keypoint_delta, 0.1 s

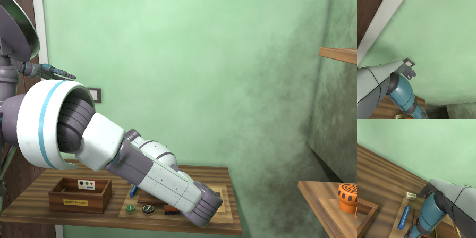R -190 691 1348, -2 100 4, 19 -3 98, 77, tips 22 -8 153, 21 123 155, 9 54 93. L -530 253 1499, 98 20 -2, 5 -34 -94, 119, tips 21 14 152, 30 -130 154, 6 -130 154. Camera 811, 1 29 96, 100 -3 0

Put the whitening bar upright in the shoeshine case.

R493525503504499493501501503t500499500i500502500m500500501 L500500500500499499500499500
